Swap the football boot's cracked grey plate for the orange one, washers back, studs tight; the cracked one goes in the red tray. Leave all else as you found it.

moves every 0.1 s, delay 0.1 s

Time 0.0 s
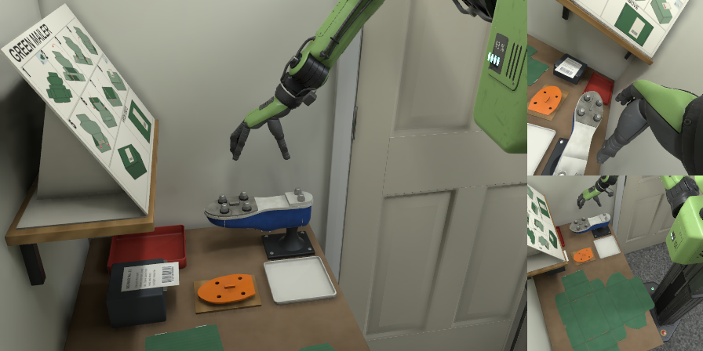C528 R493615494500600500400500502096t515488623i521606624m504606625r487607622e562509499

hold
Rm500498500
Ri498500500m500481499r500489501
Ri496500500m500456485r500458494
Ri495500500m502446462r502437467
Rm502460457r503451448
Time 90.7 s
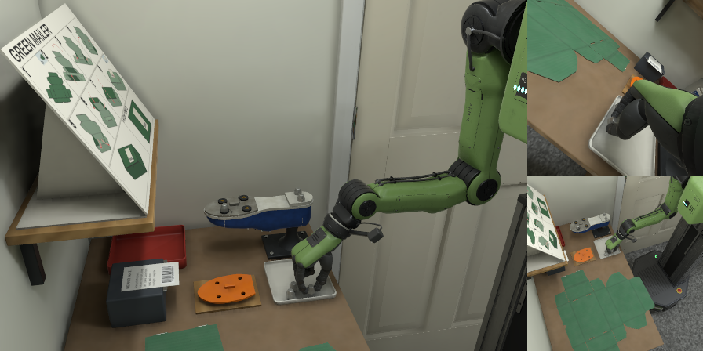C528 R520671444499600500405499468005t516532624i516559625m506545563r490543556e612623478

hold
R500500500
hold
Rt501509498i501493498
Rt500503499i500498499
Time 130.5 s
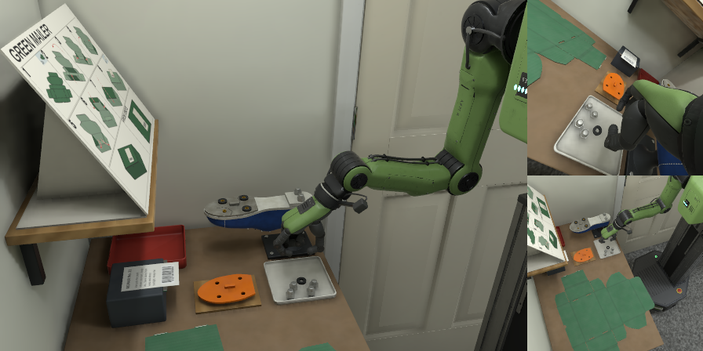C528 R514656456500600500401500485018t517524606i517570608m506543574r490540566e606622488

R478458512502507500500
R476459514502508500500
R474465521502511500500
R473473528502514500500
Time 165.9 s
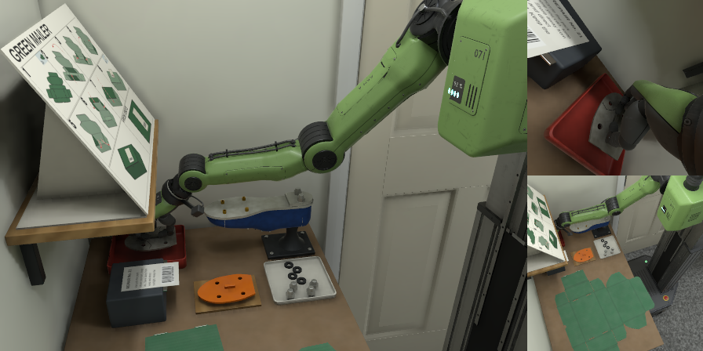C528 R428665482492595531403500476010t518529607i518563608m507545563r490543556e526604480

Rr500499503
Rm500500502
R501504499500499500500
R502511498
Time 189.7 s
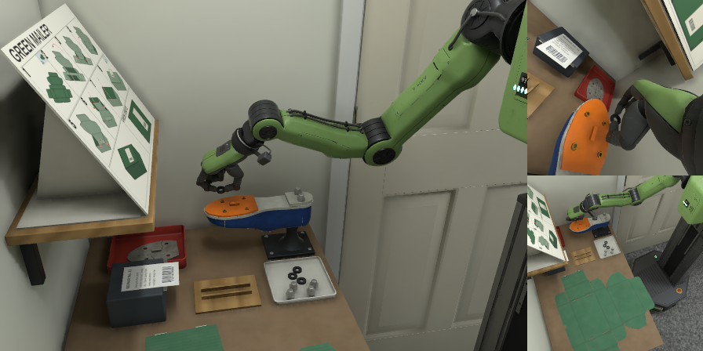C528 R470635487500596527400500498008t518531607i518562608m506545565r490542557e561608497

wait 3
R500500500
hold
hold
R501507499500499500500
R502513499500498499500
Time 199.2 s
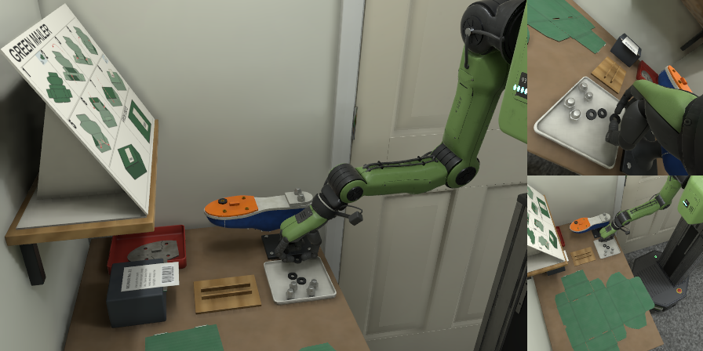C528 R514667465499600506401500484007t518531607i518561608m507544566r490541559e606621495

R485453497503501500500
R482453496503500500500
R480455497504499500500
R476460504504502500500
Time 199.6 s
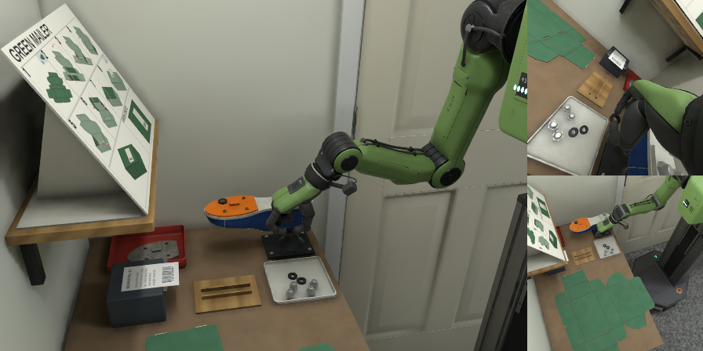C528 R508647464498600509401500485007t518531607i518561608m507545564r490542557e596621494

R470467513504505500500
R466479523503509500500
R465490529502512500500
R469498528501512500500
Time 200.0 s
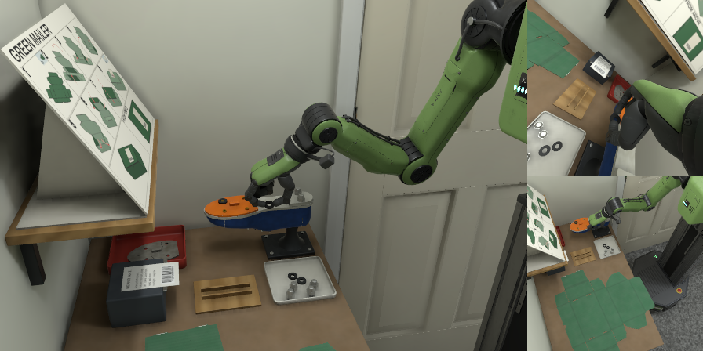C528 R496633469499599515400500492007t518531607i518561608m507545564r490542557e579617494

R475502524501510501500
R485507514
R495509506
R500506501
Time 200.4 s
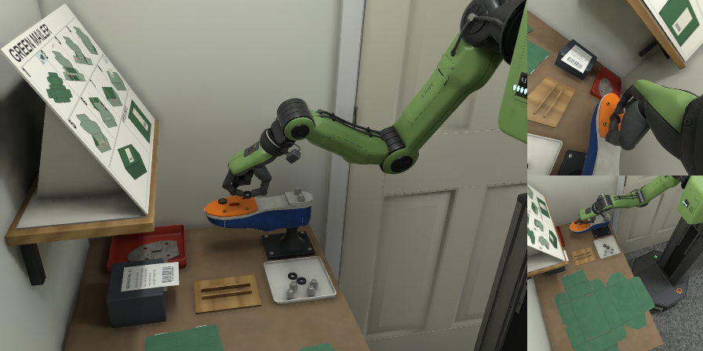C528 R485634478501599516400500506007t518531607i518561608m507545564r490542557e571613497

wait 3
R500500500500500500500
hold
hold
R500507500500499500500
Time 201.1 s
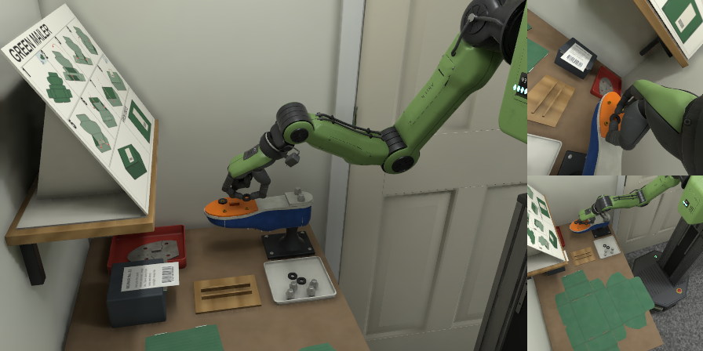C528 R485636479501599516400500506007t518531607i518561608m507545564r490542557e572614498

R500514501501498500500
R501514500
R500510500500499500500
R500507500500499500500
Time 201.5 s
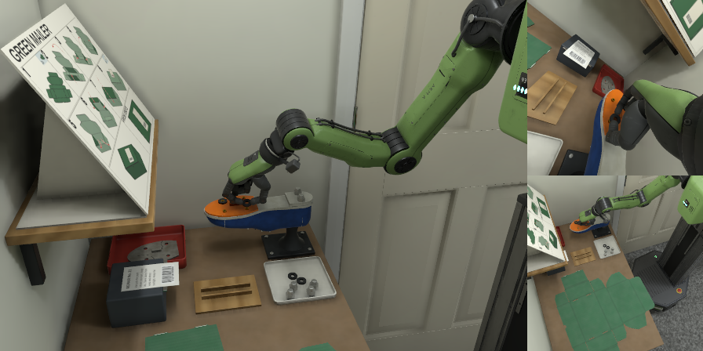C528 R485640479501599517400500504007t518531607i518561608m507545564r490542557e574614498

R500505500
R500504500
R500503500
R500502500500499500500
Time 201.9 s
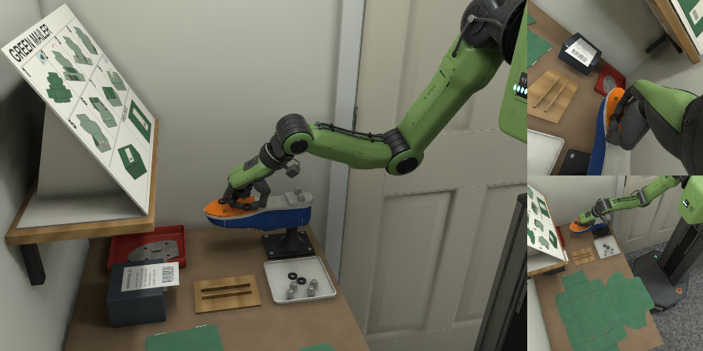C528 R485642479501599517400500503007t518531607i518561608m507545564r490542557e574615498

R500502499
hold
R500502500
Rt499502498
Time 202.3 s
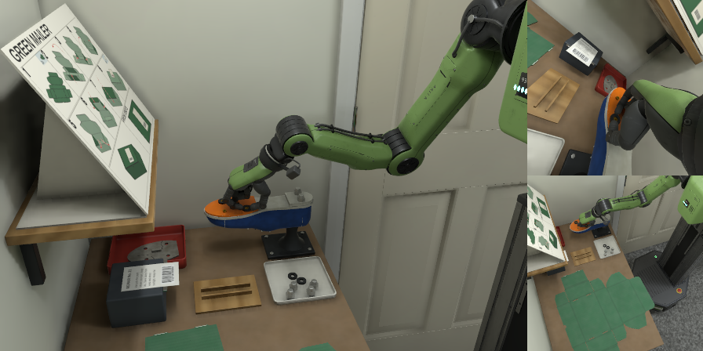C528 R485643479500599517400500502007t518531607i518562608m507545564r490542557e575615498

hold
hold
Rt499501499i500497499
Rt501500500i500499500
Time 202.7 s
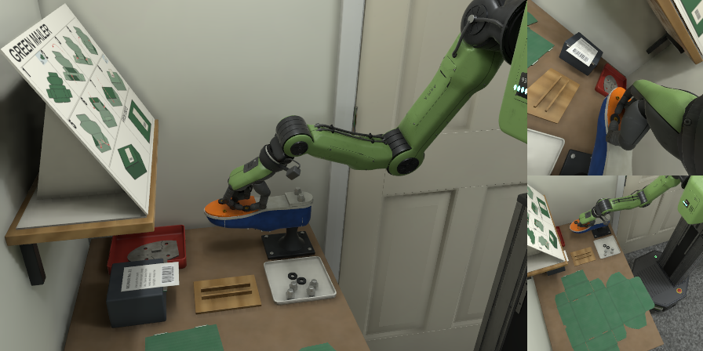C528 R485643479500599517400500502007t518531607i518562608m507545564r490542557e575615498

Rt500498500i500502500
Rt500497500i500503500
Rt500495500i500505500
Rt499494500i499509500m500499503r500499502
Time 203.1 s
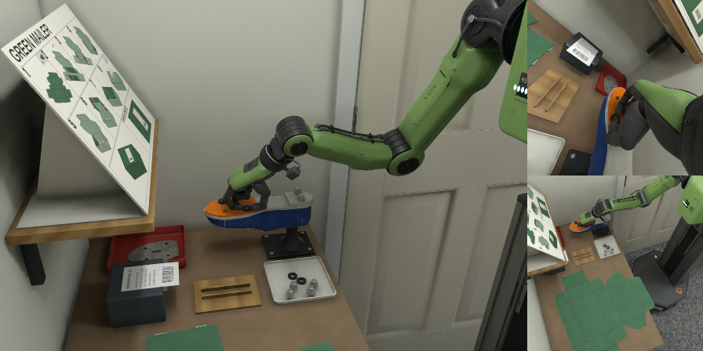C528 R485643479500599517400500502010t518529607i518563608m507545564r490542557e575615498

Rt499496500i498509500m500499505r500499505
Rm500500506r500498506
Ri499504500m500500506r500499506
Rm500500505
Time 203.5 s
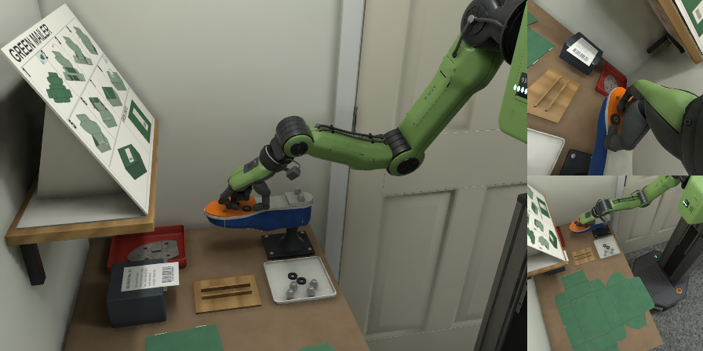C528 R485643479500599517400500502019t517523607i517572607m507544569r490541561e575615498

R500498500i500501501
R500494500500501500500i500499501r500500501
R500488500i500497500
R500483500500502500500r500500501
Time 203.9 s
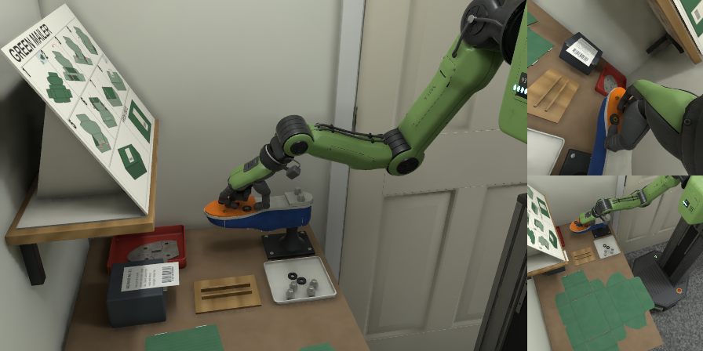C528 R485642479501599517400500503020t517523607i516573608m507544574r490540565e574615498

R501481499500502500500
R501481499500502500500i500499500
R508485492499499500500
R519492480499494500500
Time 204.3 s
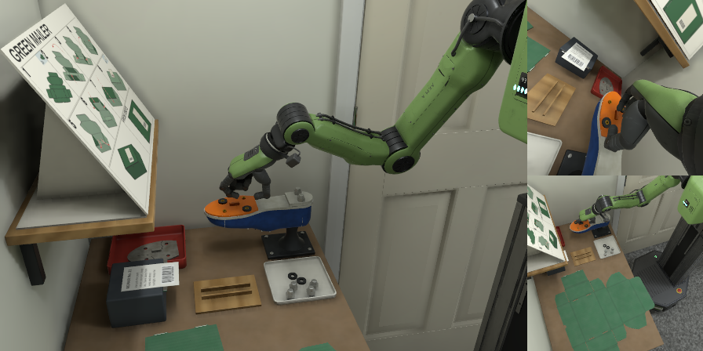C528 R485635479501599517400500505019t517523607i517571608m507544574r490540566e572614498

R529499471498490500500
R533505467496490499500
R532515471495491499500
R528527478495493499500
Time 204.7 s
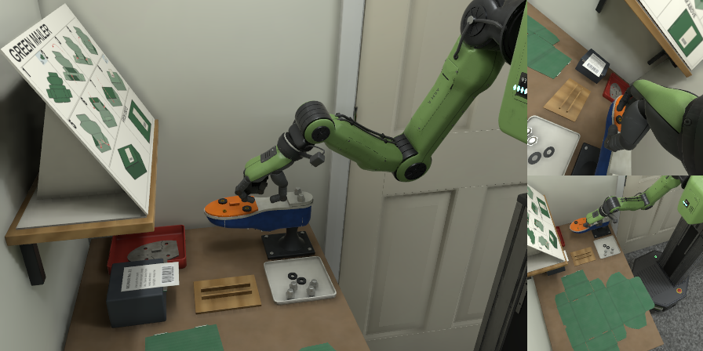C528 R496634468499599513400500494019t517523607i517570608m507544574r490540566e580618493

R524536486495496499500
R522542491495498499500
R519544494496499500500
R516544496497498500500
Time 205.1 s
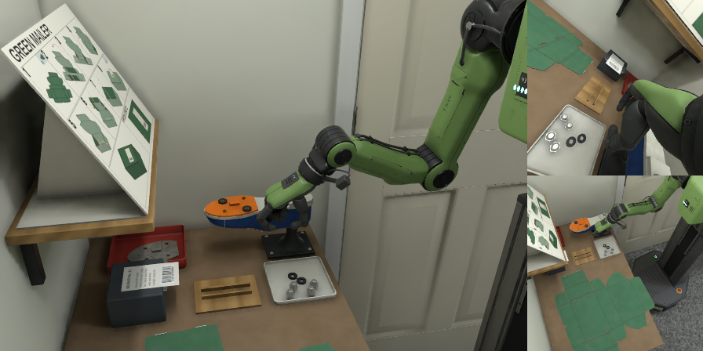C528 R507648461500600507401500487019t517523607i517570608m507544574r490540566e595621491

R511542497498498500500
R506536498499498500500
R502527499
R501518500500499500500
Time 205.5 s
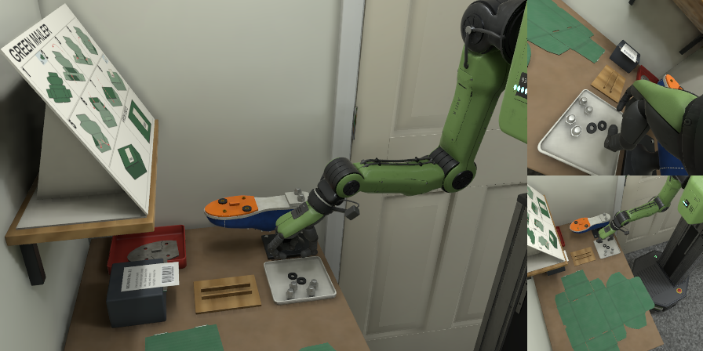C528 R512665460500600503401500484019t517523607i517570608m507544574r490540566e604622491

R500510500
hold
hold
R500500499
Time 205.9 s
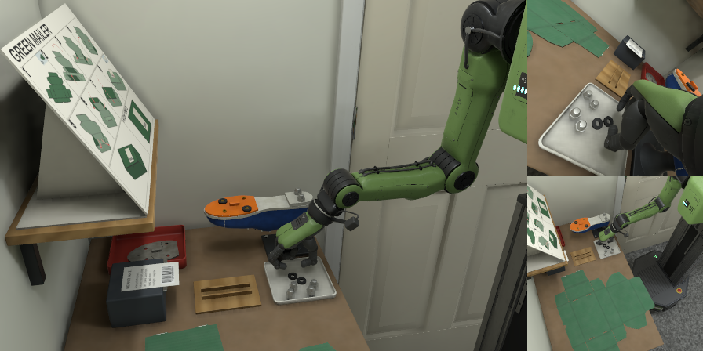C528 R512671460500600503401500483019t517523607i517570608m507544574r490540566e604622490

hold
R500500500
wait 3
R499505499
R499511498
R499513498500499500500
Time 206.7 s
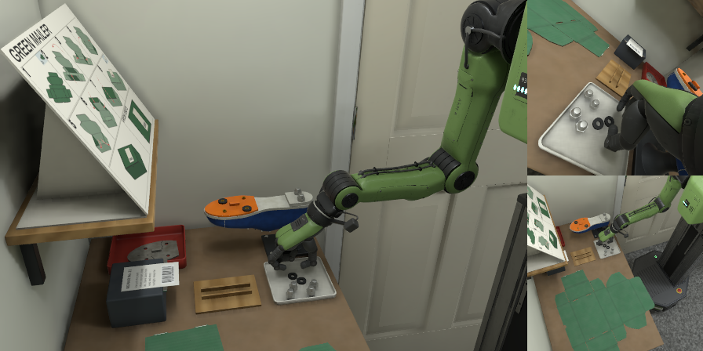C528 R512672460500600503402500483019t517523607i517570608m507544574r490540566e604622490

R499513499
R499509500
R500506500
hold
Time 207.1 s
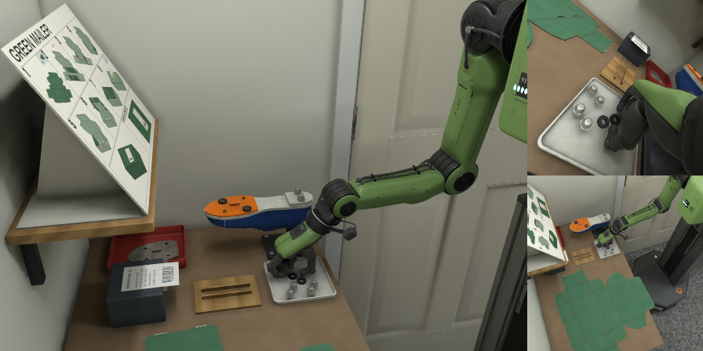C528 R511677459500600503402500482019t517523607i517570608m507544574r490540566e604622489

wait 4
R500501500
hold
R501501500500500500500
hold
hold
Rt500504500i500496501
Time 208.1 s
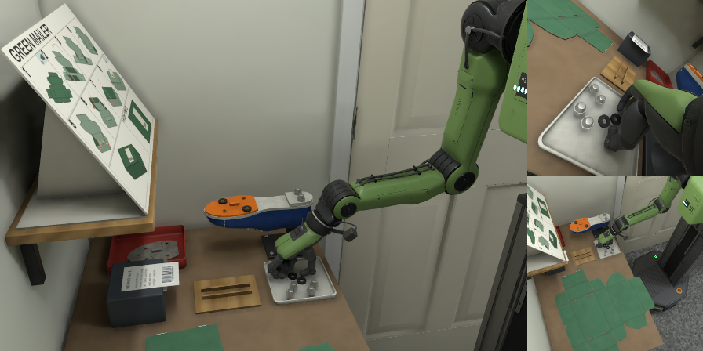C528 R511677459500600503402500482018t517523607i517570607m507544574r490540566e604622489

Rt500505500
Ri500495500
Ri501495500
Rt500502500i500495500
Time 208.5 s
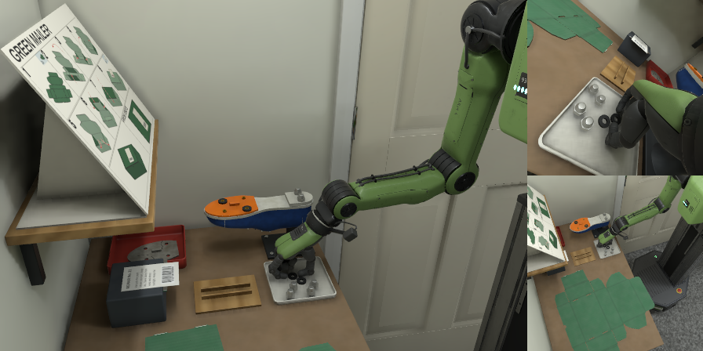C528 R511677459500600503402500482012t517528607i517566608m507544574r490540566e604622489

Ri500495501
Rt500503500i500496501
Rt500500499i500499500
Rt500501498i500498498m500500499r500500499
R500502501t501503498i501497498m500500497r500500497
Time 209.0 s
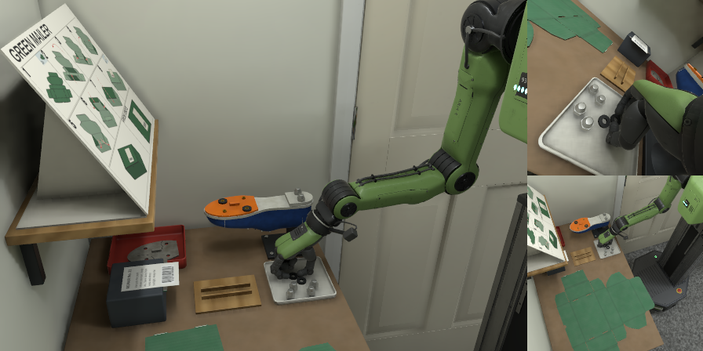C528 R511677459500600503402500482008t517529607i518561608m507544574r490540566e604622489

hold
R500499500i501496499m500500497r500500497
R499497500m500500497r500500497
R499494500m500500497r500500497
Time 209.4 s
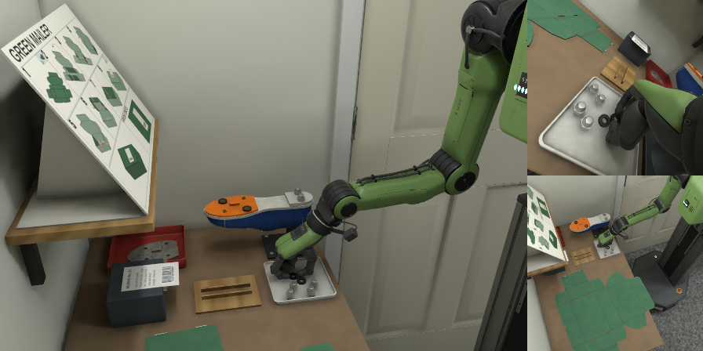C528 R512677459500600503402500482007t518531606i518562608m507544571r490540563e604622489

R499490500
R500485500500501500500t499502499m500500497r500501497
R500479500
R497468501500502500500
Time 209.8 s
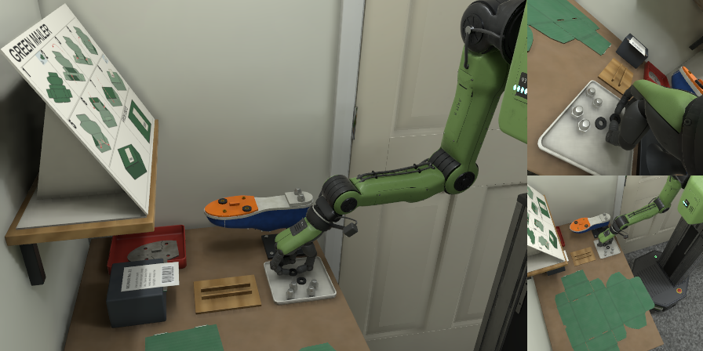C528 R511673459500600503402500482007t518531606i518562608m507544567r490541559e604622489

R493458502500504500500m500501498r500501499
R488452503500505500500
R485451504501505500500
R482452505501506500500
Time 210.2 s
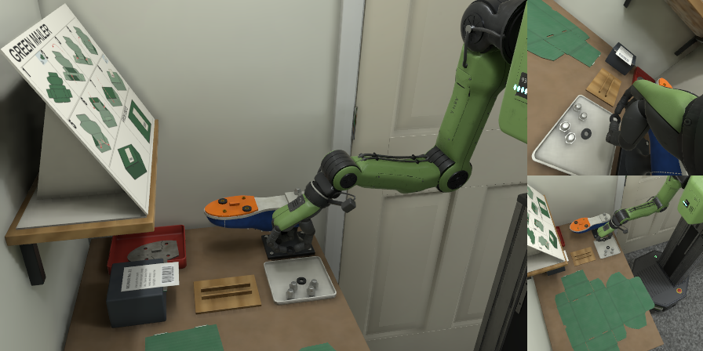C528 R509657460499600503401500488007t518531607i518561608m507545564r490542557e599622491

R481454508501507500500
R478461517501511500500
R475471526501514499500
R475484533502516499500
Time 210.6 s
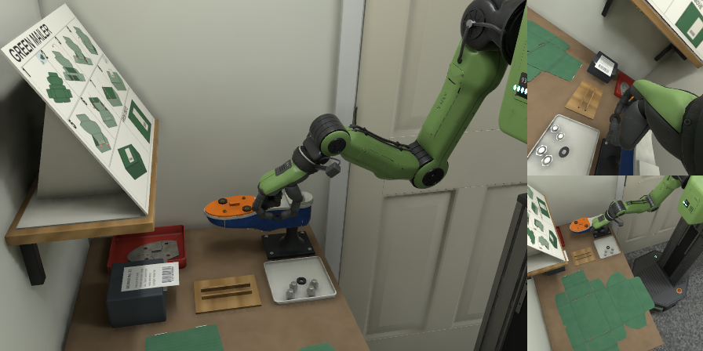C528 R500637464500600505400500499007t518531607i518561608m507545564r490542557e585619493

R476493537501517500500
R477497539501518500500
R478498538501517500500
R480500533501515500500
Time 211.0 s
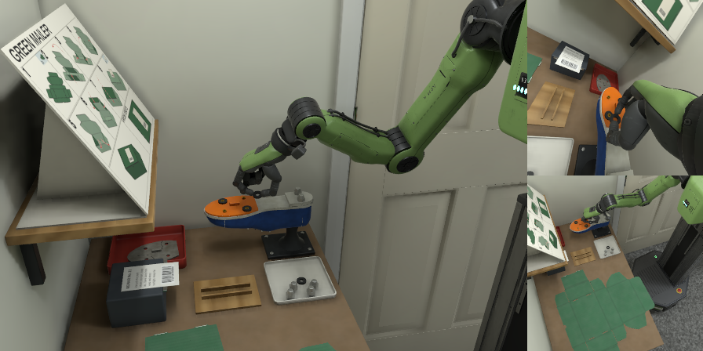C528 R490633479502600506403501525007t518531607i518561608m507545564r490542557e574614500

R484503528500512500500
R491507517
R496509508
hold
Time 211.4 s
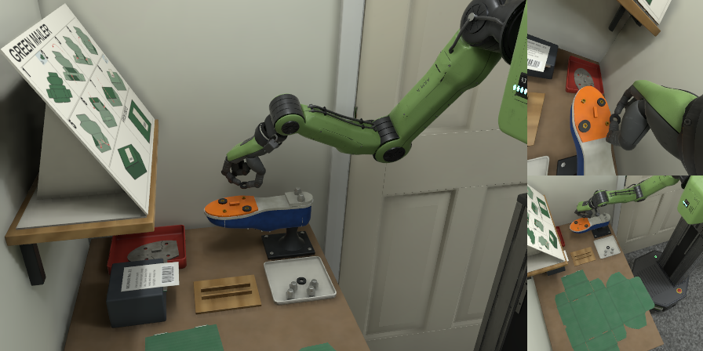C528 R483634490503600506409501541008t518531607i518561608m507545564r490542557e569610505

R501502501500500501500
hold
R500500500
hold
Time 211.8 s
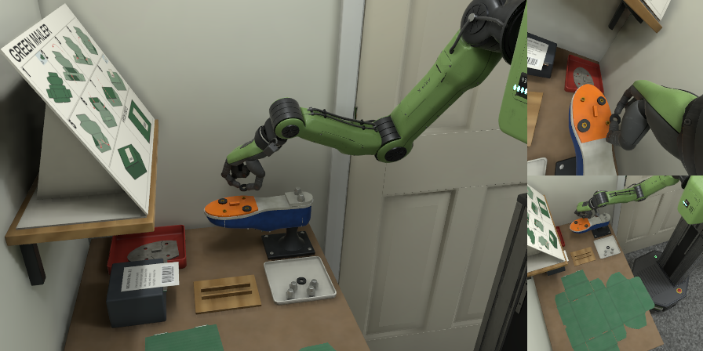C528 R483636491502600506409500541008t518531607i518561608m507545564r490542557e570610505

hold
hold
R500506500501498499500
R499512500501497499500
R500513499500497500500
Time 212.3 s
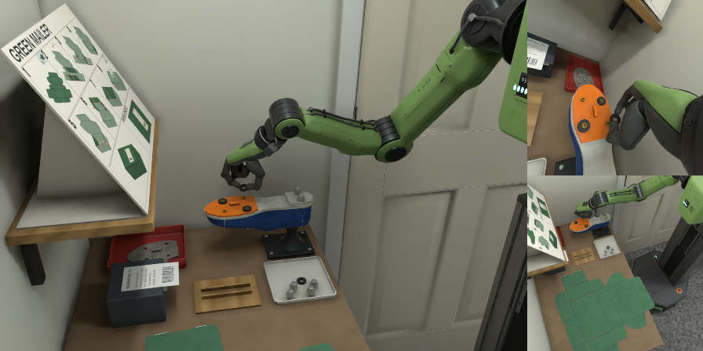C528 R483637491503600506408500540008t518531607i518561608m507545564r490542557e570610505

R500510499500498500500
R500507500
R500504500
R500503500500499500500
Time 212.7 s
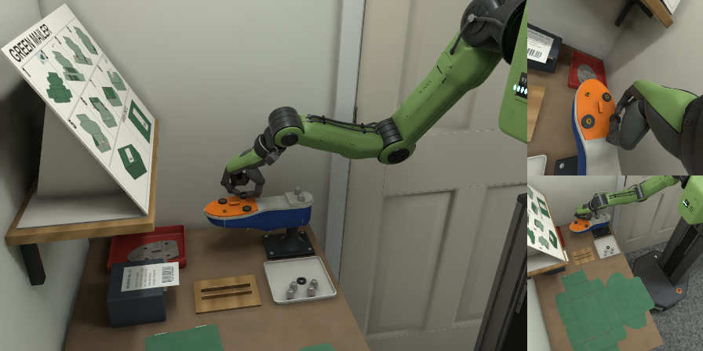C528 R483642491503600507407501537008t518531607i518561608m507545564r490542557e571611505

R500503500
R500503500
R500502500
hold
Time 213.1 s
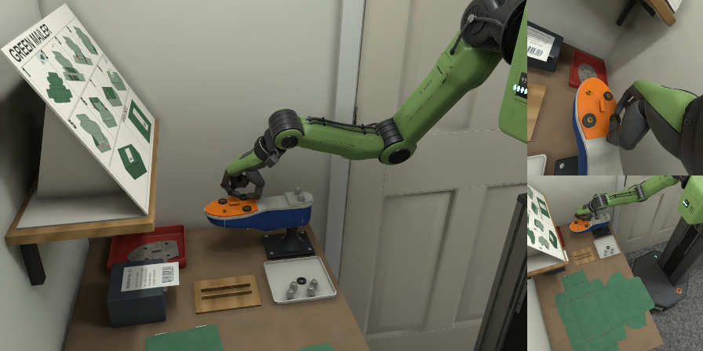C528 R483643491503600507407501536007t517531607i518561608m507545564r490542557e572611505

R500501500
hold
hold
hold
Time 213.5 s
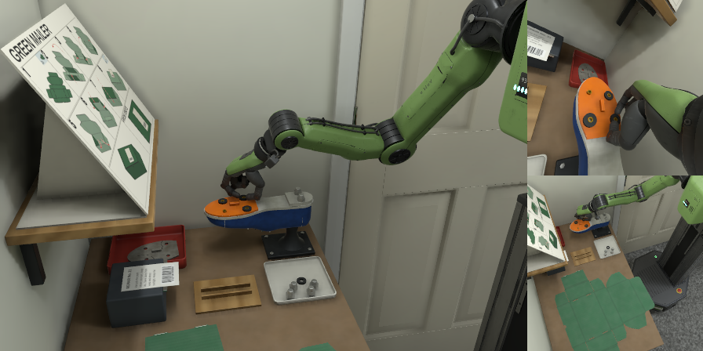C528 R483643491503600507407501536007t517531607i518562608m507545564r490542557e572611505

Rt500501500i500497499
Rt500500501i500499500
Rt500498500i500502500
Rt500497500i500503500
